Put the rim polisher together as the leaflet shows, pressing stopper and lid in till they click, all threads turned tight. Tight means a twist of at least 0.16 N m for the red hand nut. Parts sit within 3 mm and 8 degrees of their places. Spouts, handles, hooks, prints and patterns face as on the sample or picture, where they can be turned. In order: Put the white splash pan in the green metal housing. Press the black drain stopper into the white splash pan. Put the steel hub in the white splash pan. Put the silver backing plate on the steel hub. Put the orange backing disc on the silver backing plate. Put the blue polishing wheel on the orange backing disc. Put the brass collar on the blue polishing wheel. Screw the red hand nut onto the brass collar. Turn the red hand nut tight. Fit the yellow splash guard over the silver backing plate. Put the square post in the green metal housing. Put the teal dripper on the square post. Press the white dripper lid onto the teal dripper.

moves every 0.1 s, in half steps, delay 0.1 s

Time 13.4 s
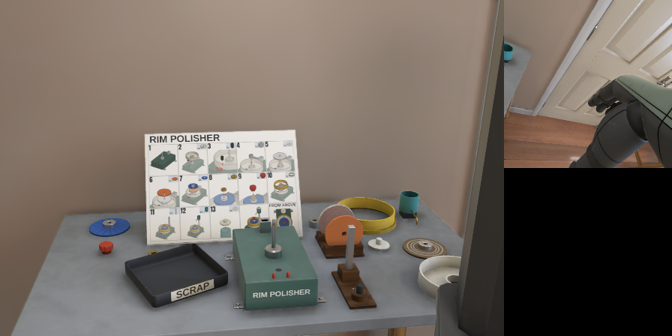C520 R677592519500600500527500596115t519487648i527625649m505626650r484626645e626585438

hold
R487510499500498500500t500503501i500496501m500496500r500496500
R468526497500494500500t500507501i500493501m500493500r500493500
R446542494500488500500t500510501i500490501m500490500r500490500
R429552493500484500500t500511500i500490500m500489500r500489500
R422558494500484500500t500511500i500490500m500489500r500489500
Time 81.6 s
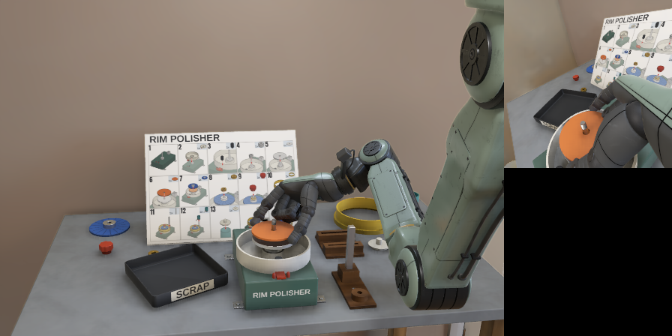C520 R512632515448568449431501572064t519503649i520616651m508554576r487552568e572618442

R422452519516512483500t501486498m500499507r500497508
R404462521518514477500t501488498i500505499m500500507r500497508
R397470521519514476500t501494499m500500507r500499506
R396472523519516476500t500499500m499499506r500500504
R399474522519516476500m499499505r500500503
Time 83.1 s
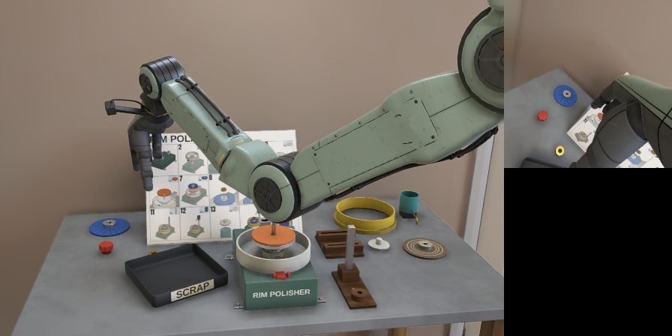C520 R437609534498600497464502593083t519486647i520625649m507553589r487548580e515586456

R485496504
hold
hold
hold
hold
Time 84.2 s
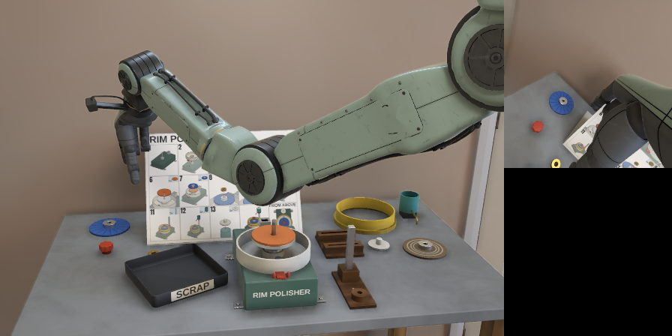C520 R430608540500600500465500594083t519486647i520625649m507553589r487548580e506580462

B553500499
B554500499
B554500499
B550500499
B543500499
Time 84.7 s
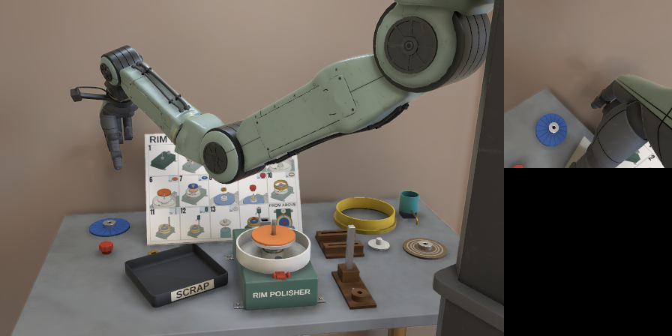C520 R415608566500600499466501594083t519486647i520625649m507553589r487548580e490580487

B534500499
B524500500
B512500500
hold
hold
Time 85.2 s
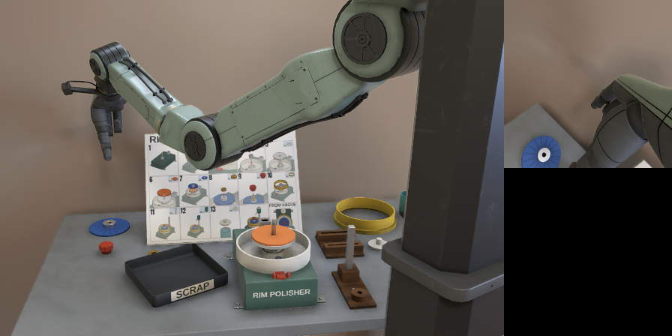C520 R406609580501600499466501594083t519486647i520625649m507553589r487548580e482580501

hold
hold
hold
hold
hold
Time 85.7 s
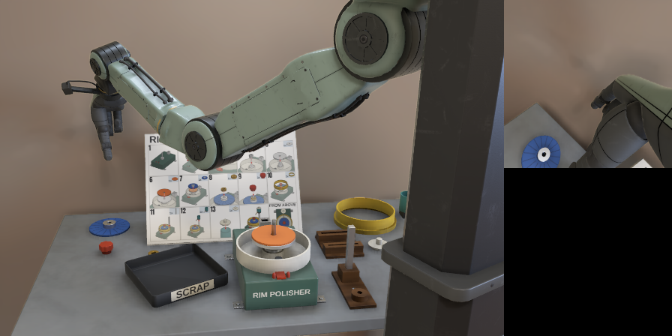C520 R406609580500600499466501594083t519486647i520625649m507553589r487548580e482580501

hold
hold
hold
hold
hold
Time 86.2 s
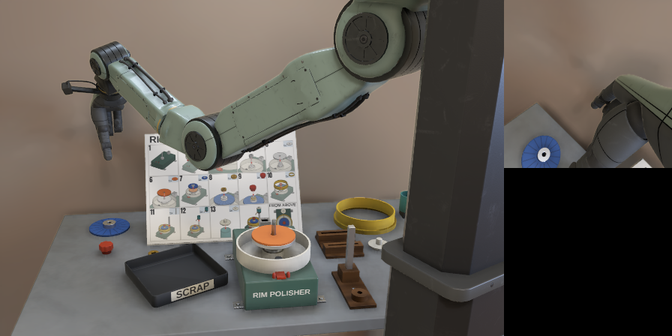C520 R406608580500600499466501594083t519486647i520625649m507553589r487548580e482580501

hold
hold
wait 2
R500504500t500501500
R500526500t500504501i500497501
R500554500t500507501i500494501
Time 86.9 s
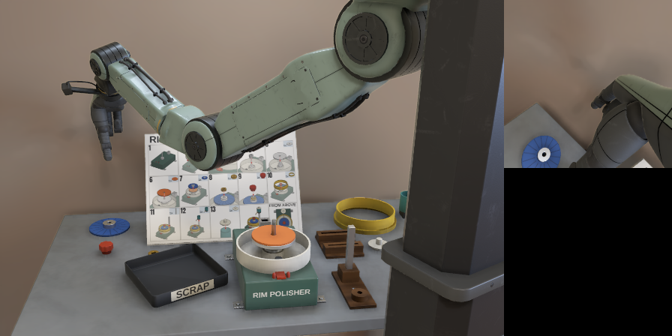C520 R406609580500600499466501594082t520487648i520625649m507553589r487548580e482580501

R498580499t500509501i500491501
R496594498t500511500i500490500
R499602497t500511500i500490500
R499602497t500511500i500490500
R499602497502498501500t500510500i500489499
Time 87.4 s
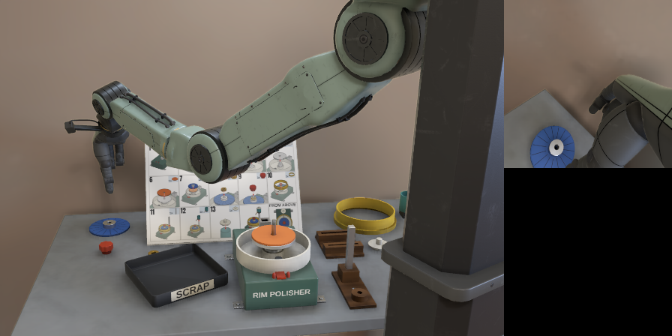C520 R405634580501600499466501594060t520502649i520610650m507553589r487548580e484586498

R498596499t500510496i500489493
R498580499501500503500t500511488i500489487
R500556500t501510484i502490483
R500528500t501506487i501496491
R500508500502500501500t502505490i502497493
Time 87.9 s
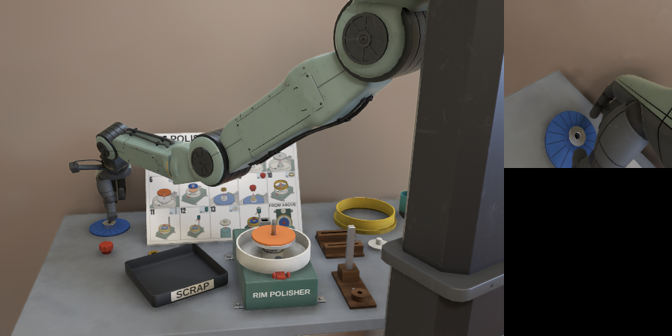C520 R405655579500600499465501594034t521519636i521591634m507553589r487548580e485587497

Rt501504495i501497497
hold
R500502500t501501499
R499516502
R499530502t500501500
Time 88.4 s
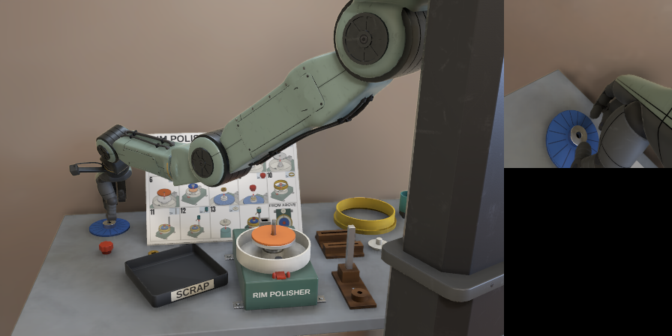C520 R405656579500600500465500594028t522524629i522588630m507553589r487548580e485587497

R499534502
R499530502t499500500
R500522500
R500512500
hold
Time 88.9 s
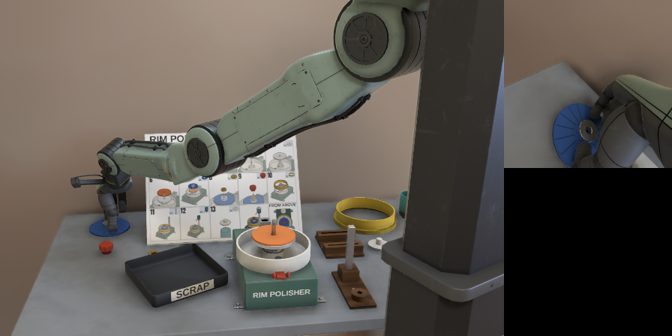C520 R405664580500600500465500594027t522524629i522588630m507553589r487548580e483583499

R500502500
hold
hold
Rt500502500i500498500
Rt500505500i500495500
hold
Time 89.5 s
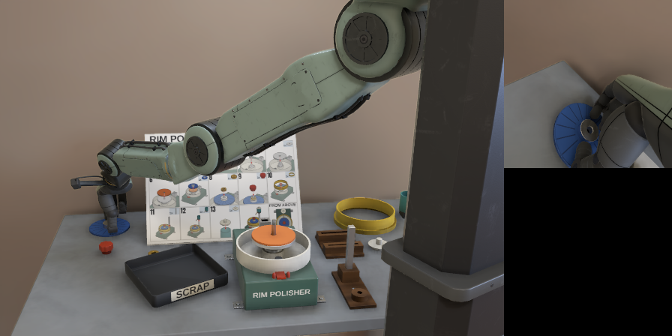C520 R405664580500600500465500594026t522525629i522587630m507553589r487548580e482582499

Rt500504500i500495500
Rt500503500i500495500
hold
Rt500502500i500495500
Rt500498500i500499500
Rt501502499i501496499m501500499r500500499
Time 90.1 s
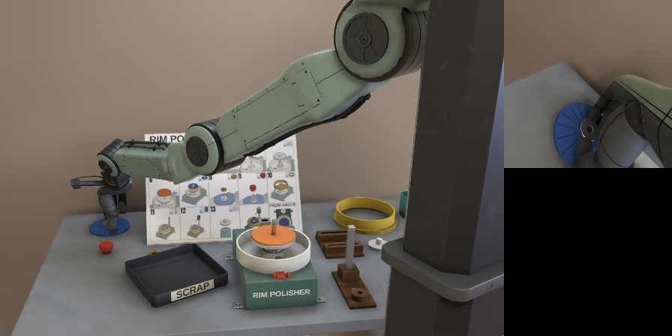C520 R405664580500600500465500594017t522530629i523579631m507553589r487548580e482582499

Rt501507497i501493496m501500496r500500496
Rt501511496i502490495
Rm500500496r500500496
Rt501510497i502489496m500500496r500500497
Rm500500496r500500497
Rm500500496r500500497
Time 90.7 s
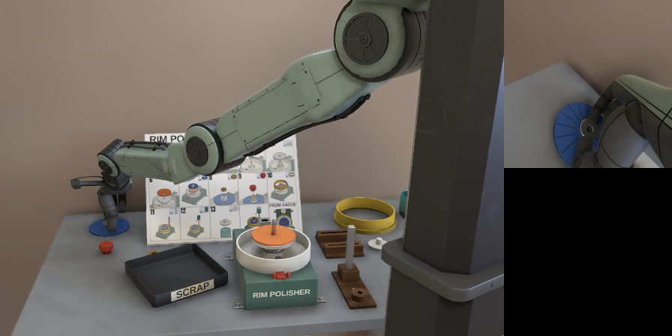C520 R405664580500600500465500594015t523532628i523579630m508553584r487548575e482582499

Rm500500496r500501497
R501494498
R501484498m500500497r500501497
R500468500
R499456502t500509496m500501498r500501497
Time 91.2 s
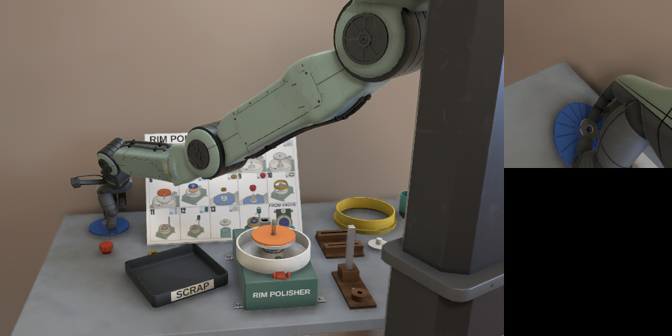C520 R405663579500600500465500594014t523533629i523579630m508553578r487549570e483584499

R502468501
hold
Rm500501499r500502499
hold
hold
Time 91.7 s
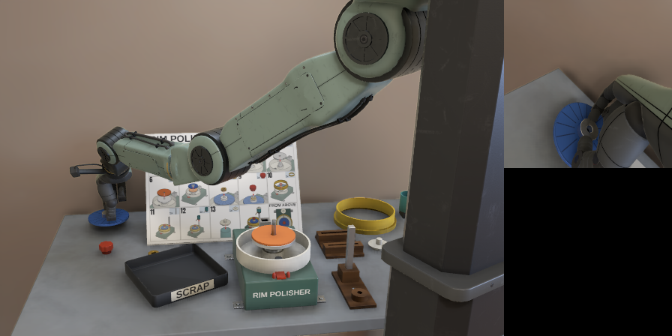C520 R405657580500600500465500594015t523533628i523579631m508554576r487551567e485586498

R500490500e500490500
R500478500e500478500
R500464500e500464500
R500452500e500458500
R500444500e501460498
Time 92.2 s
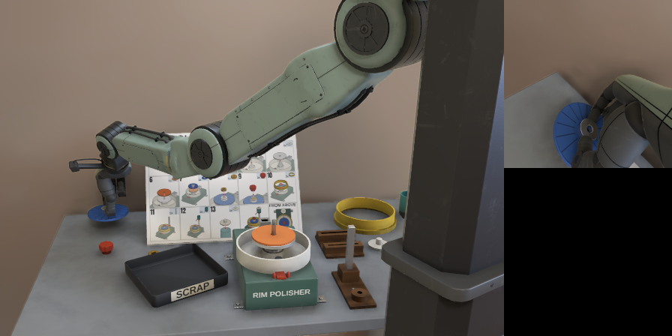C520 R405652580500600500465500594015t523533628i523579631m508555576r487552567e485582498

R501452498e501462498
R501460498e500460500
R500460500e500458500
R500460500e499458502
R500460500e499458502
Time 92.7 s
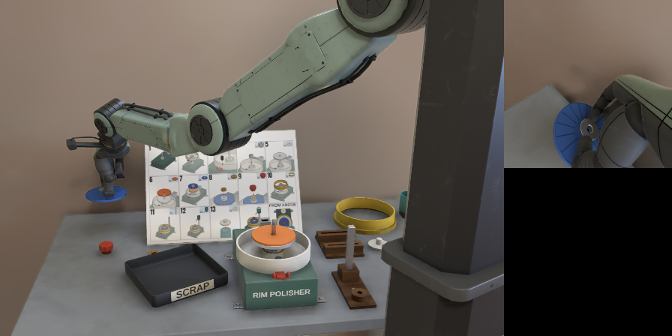C520 R405639580500600500465500594015t523533628i523579631m508555576r487552567e485571497

R500458500e500458500
R500456500e500458500
R500462500e500458500
R500476500e499460502
R500490500e499478502
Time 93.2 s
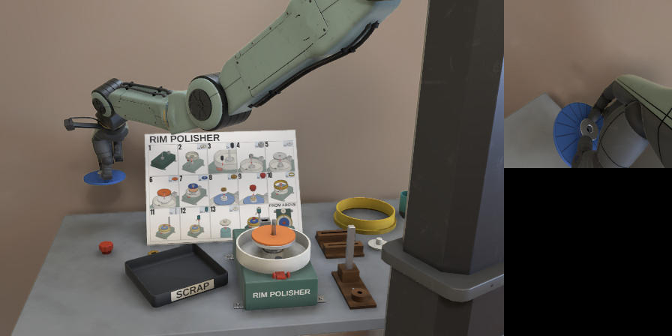C520 R405628580500600500465500594015t523533628i523579631m508555576r487552567e485559498

Re500496500
hold
hold
hold
R503470499500494500500
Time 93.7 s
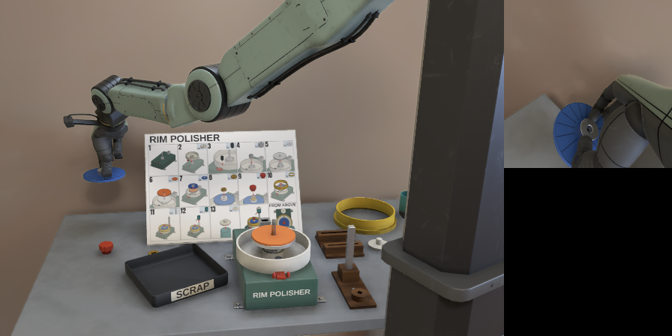C520 R405627580500600500465500594015t523533628i523579631m508555576r487552567e484556498

R505440498500488500500
R509420495500484500500
R512410492500482500500
R521406487498480499500
R530412480498478499500
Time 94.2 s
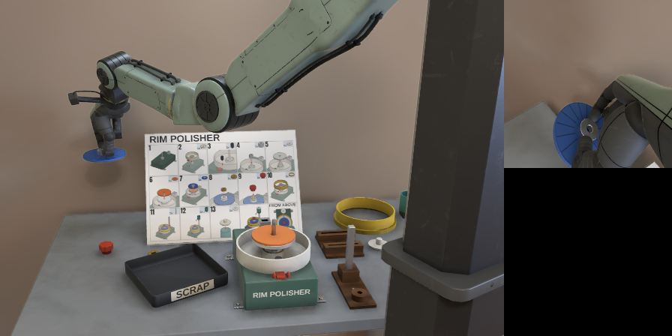C520 R406611579500600501455499589015t523533628i523579631m508555576r487552567e489561496

R544424473498478499500
R559442464498480499500
R571460457498480499500
R582484451498480499500
R588506447498478499500t499509497i502488494
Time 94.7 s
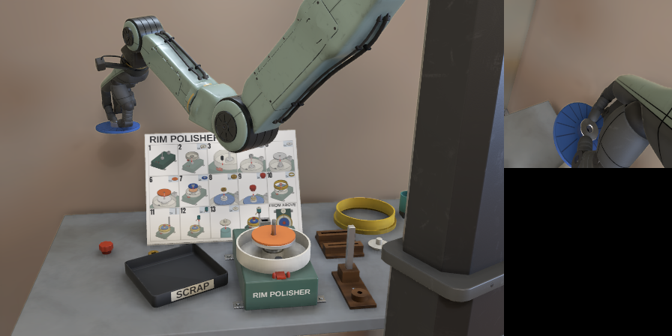C520 R420592570499600501438499579015t523533628i523579631m508555576r487552567e498571494

R591520446496478498500
R589526445496478498500
R588530447498476499500
R588530447499476497500
R589530445497478497500
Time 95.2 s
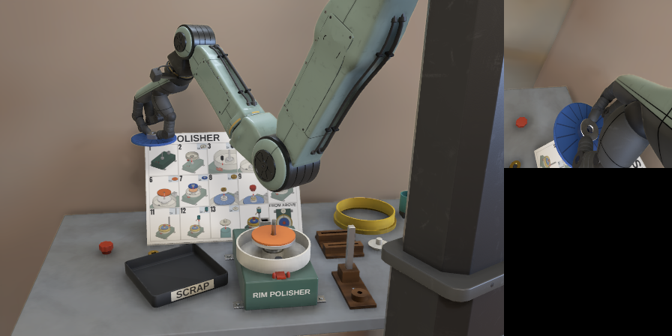C520 R444597556499600501423498564015t522533629i523579631m508555576r487552567e517585482

R588530447496478498500
R588532447496478498500
R588530447498478499500
R589530445498478499500
R588530447498478499500
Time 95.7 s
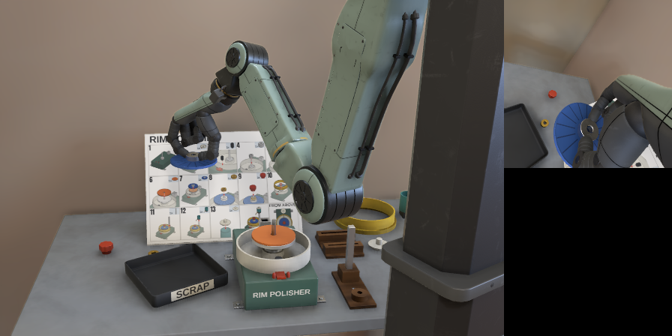C520 R469605541499600501411499546015t522533629i523579631m508555576r487552567e534594468

R588530447496476498500
R588530447497478497500
R589530445499478497500
R589532445498478499500
R586538448498478499500
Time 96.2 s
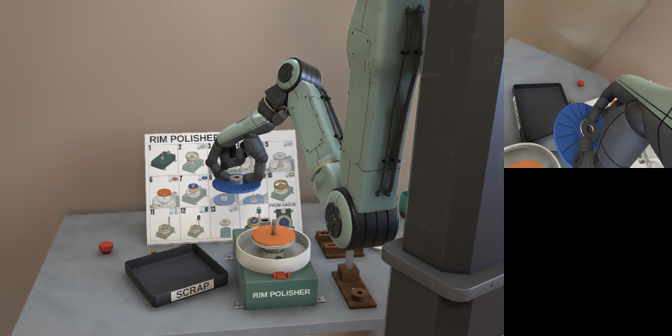C520 R494612526499600501403499526015t522533629i523579631m508555576r487552567e545597450

R574540454499480497500
R554542467497484497500
R529538482496490498500
R511520494
hold
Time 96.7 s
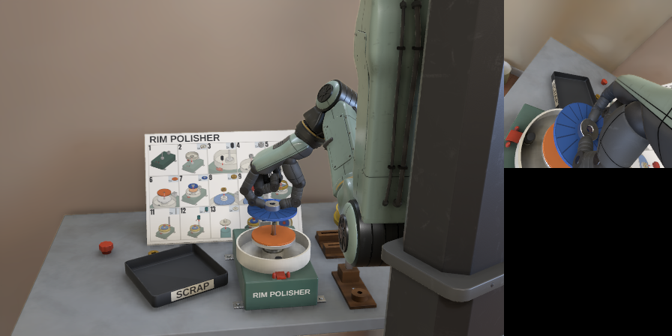C520 R511623516499600500401499510015t522533629i523579631m508555576r487552567e547597438

R501500498
hold
R500504500
R502510501504500502500
R502516501
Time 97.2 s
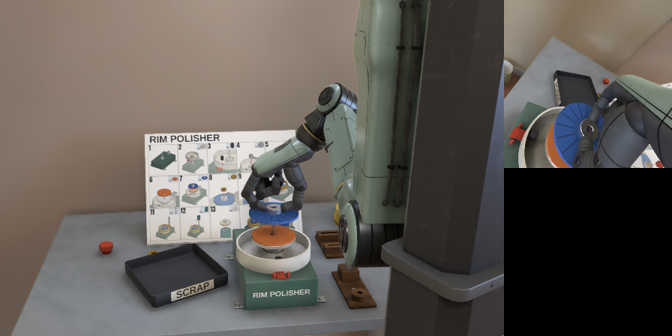C520 R511624516499600500400499510015t522533629i523579631m508555576r487552567e547597438

R500514500502500501500
R500508500502500501500
R500508500
R500508500
R500508500
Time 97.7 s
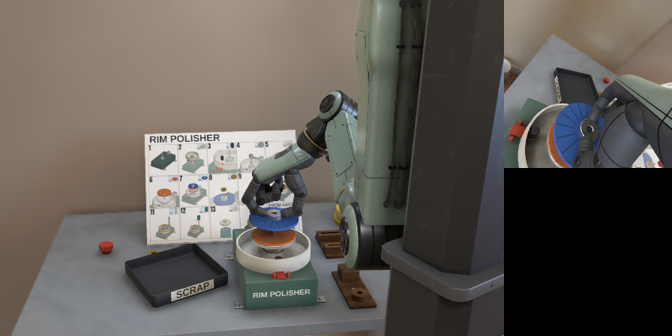C520 R511627516498600502400498510015t522533629i523579631m508555576r487552567e547597435

R500506500
R500504500
hold
hold
R500510500
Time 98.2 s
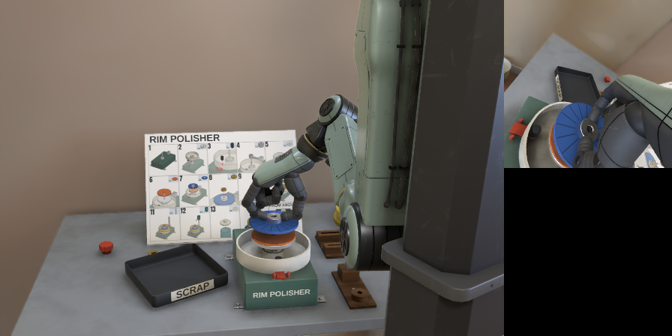C520 R511629516498600502400498510015t522533629i523579631m508555576r487552567e547597435

R500522500
R500526500
R500524500
R500516500
R500510500
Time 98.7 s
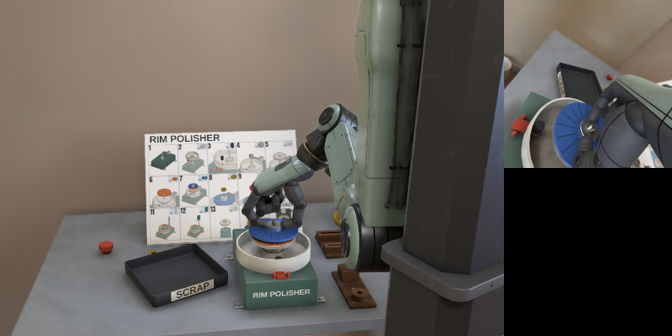C520 R511634516498600502400498510015t522533629i523579630m508555576r487552567e548597433

hold
hold
Rt501506498i502491496
Rt500502499i500497499
R500498500t500499500i500501500
R500494500
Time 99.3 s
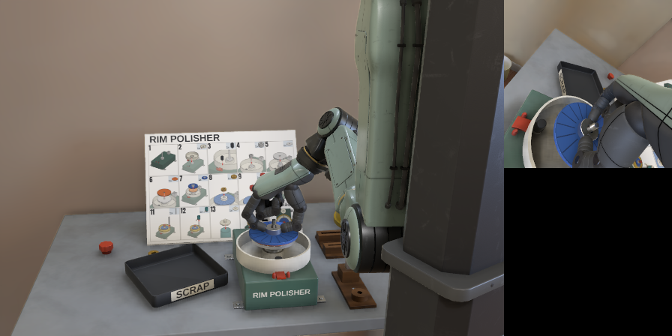C520 R511635516498600502400498510015t522533629i523580631m508555576r487552567e548597433

R500484500t500499500
R495468502500498500500t500499500i500500499
R474448510500492500500t500496500i500503499
R448438519498484499500t500492500i499507500m500499504r500498504
R425470528498482499500t500493500i499507500m500498508r500498506
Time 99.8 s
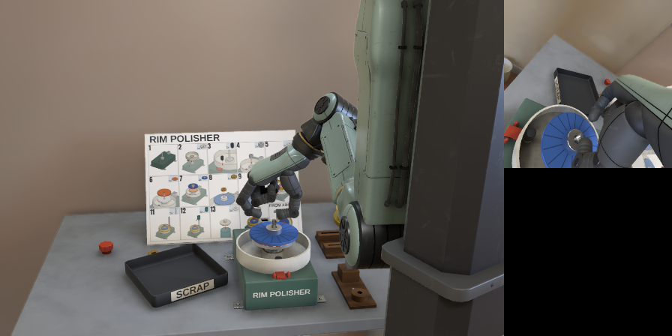C520 R507626517498600502400498505020t522529629i523582630m508555576r487552567e548597437

R411510535498482499500t500496500m500498509r500499506
R406534536497482501500m500499509r500499507
R406544536499482502500r500499506
R407548534499482502500t500501500m500500504r500498505
R409546535499482502500r500499503
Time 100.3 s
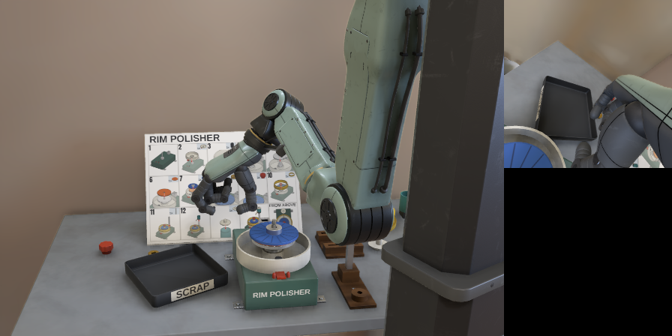C520 R482631526500600500401500488028t522524629i522588630m508552588r487549577e543597456

R409546535502482501500
R409548535502482501500r500500501
R411546534501484503500
R417542531501484503500
R425540527502486501500
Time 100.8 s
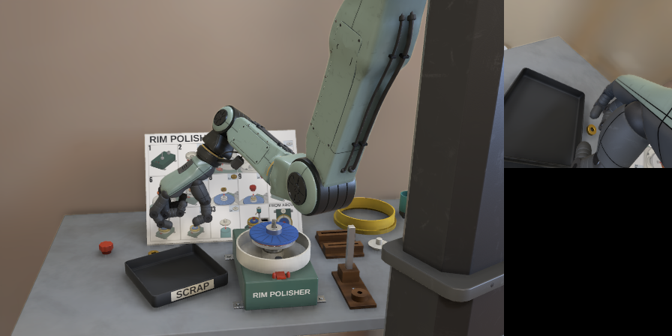C520 R457644536500600499404500471027t522525629i522588630m508552589r487548579e530591474

R435540524502488501500
R443540521501488503500
R455542518501490503500
R468544512502492501500
R484530506
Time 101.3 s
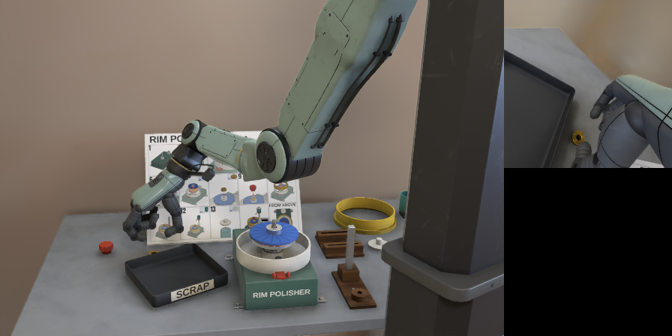C520 R441655542500600499408500460027t522525629i522588630m508552589r487549580e516582489

R497512503
hold
hold
hold
hold
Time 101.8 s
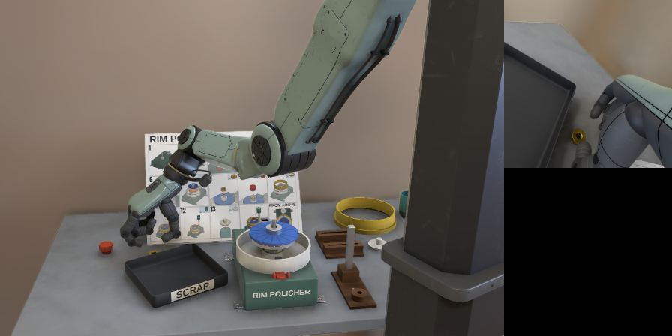C520 R440657542500600500409500459027t522525629i522588630m508552589r487549580e514580491

hold
R502500501
hold
hold
hold
R498518499498500499500t500503500i500497500
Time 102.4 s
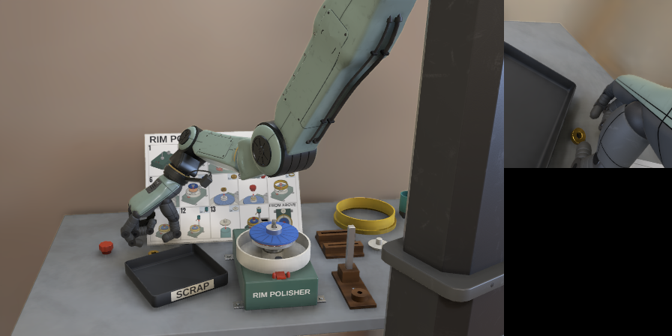C520 R440658542500600500409500459027t522525629i522588630m508552589r487549580e514580491

R498534499i500498500
R499534497t501506499i501495499m500500498r500500498
R500528500t500500499i500500501m500500501r500500501
R500520500t500503499i500496499m500500499r500500499
R500512500t500498501i500501501m500500501r500500501
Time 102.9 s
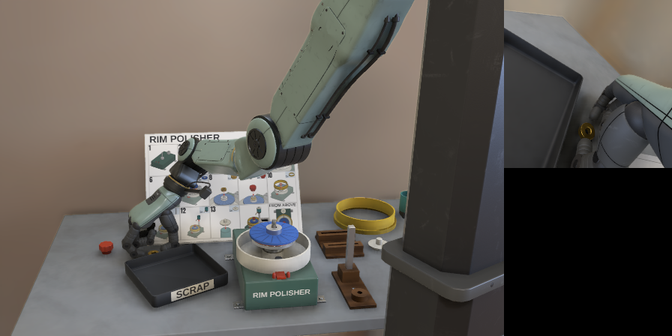C520 R440665542500600499409500459021t522528628i523585630m508552589r487548579e512578494

R500506500t500499501
hold
Rt500499500i499503501
hold
Rt500501500i500500501
Rt500504500i500496501
hold
Rt500504500i500496501
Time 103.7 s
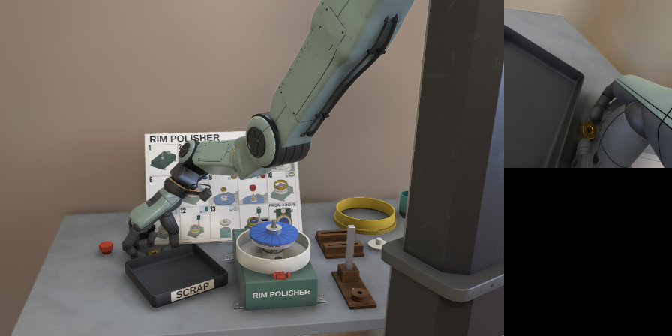C520 R440666542500600499409500459020t522529629i523583630m508552589r487549580e512577495

Rt500503500i500496501
Ri500496501
Rt500502500i500496501
Rt500503500i501496501
Rt500501500i500501501
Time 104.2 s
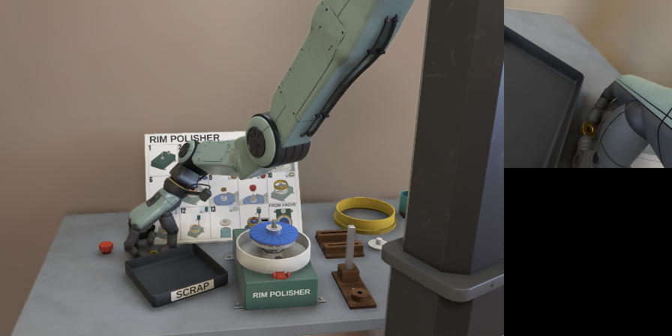C520 R440666542500600499409500459012t522534629i523577630m508552589r487549580e512577495

Rt500502499i500497499m500500499r500500499
Rt501506497i501494497m500500496r500500496
Rt501509496i501490496
Rm500500496r500500496
Rt501510497i502490497m500500496r500500497
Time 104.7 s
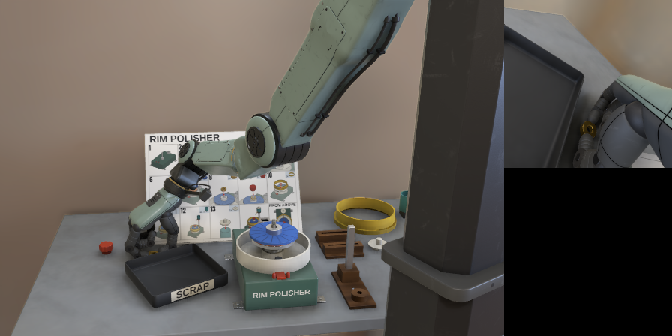C520 R440666542500600499409500459009t523536628i524575629m508552586r487549576e512577495

Rm500500496r500500497
Rm500500496r500500497
Rm500500496r500501497
R503500499
R511484496500502500500i501490496m500500497r500501497
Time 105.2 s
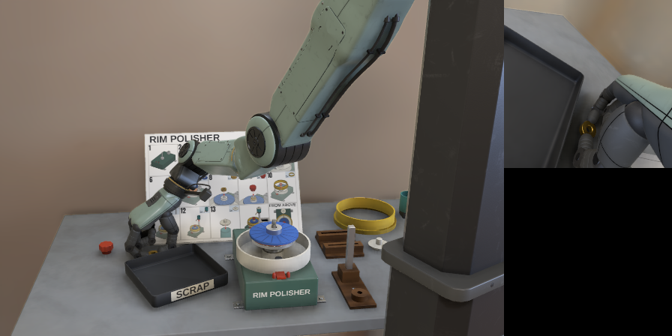C520 R440666542500600499409500459009t523536628i524575630m508552580r487549572e512577495

R518464493500506500500
R532456488500508500500m500501498r500501497
R542456483500510500500
R550460480500510500500
R557460479498512499500
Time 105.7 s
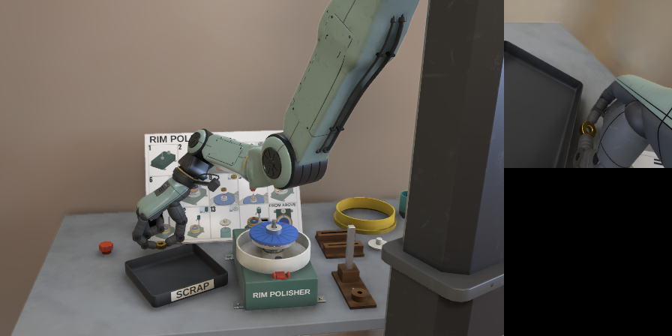C520 R446657540500600500406500465009t523536628i524575630m508553577r487550568e520585485

R567458477498514499500
R573454473498514499500
R579450469498516499500
R583448469499518497500
R586448467499518497500
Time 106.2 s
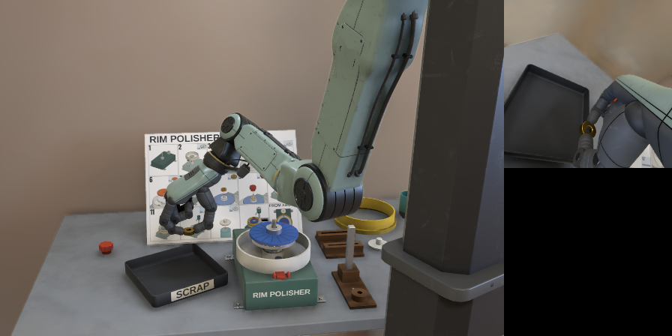C520 R465644533499600500403499478009t523536628i524575630m508553576r487551567e534594469

R584448467498516499500
R583448469498516499500
R585448469499518497500
R585448469499518497500
R586452467498516499500
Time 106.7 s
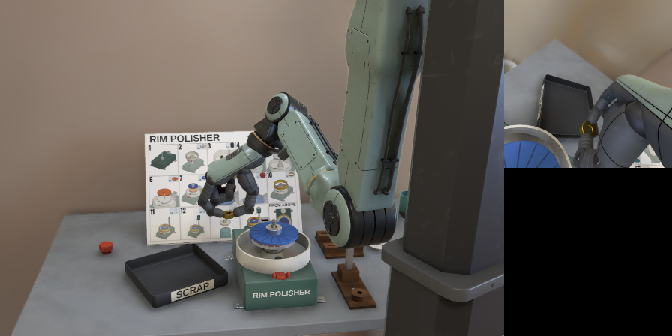C520 R489630524499600501400499494009t523536628i524575630m508553576r487551567e544597452

R589464466498516499500
R581484470497516497500
R554512480497510497500
R528528490499504497500
R510520498499502497500
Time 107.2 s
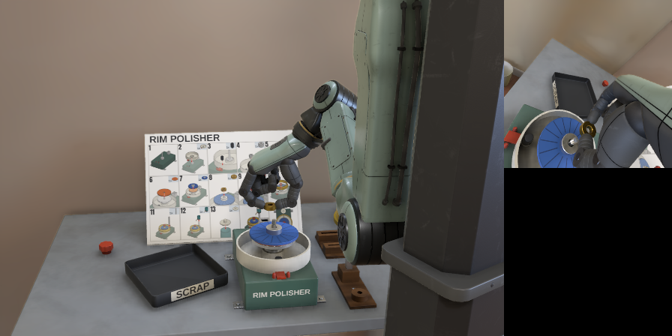C520 R510623516499600500400499509009t523536628i524575630m508553576r487551567e547597439

hold
hold
R501504498502500501500
R501508498506500502500
R500510500
